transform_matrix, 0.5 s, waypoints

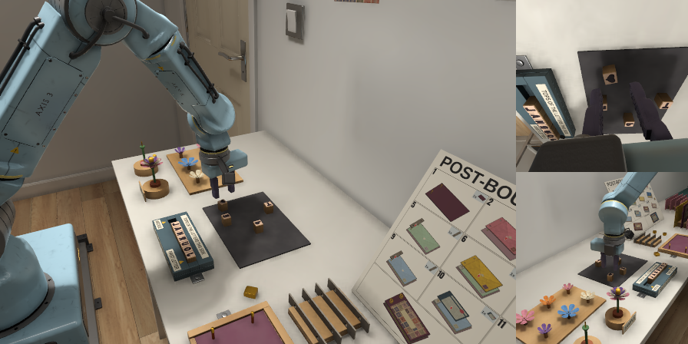R 512 89 61, 1 -1 -100, 98 18 1, 32. Camera 269 -642 549, 37 78 -49, 90 -43 -1
matrix: -0.182 0.983 0.009 0.512 0.983 0.182 -0.008 0.089 -0.009 0.007 -1.000 0.061; gripper: 0.032

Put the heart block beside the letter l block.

matrix: -0.174 0.985 0.008 0.514 0.985 0.174 -0.008 0.094 -0.009 0.006 -1.000 0.029
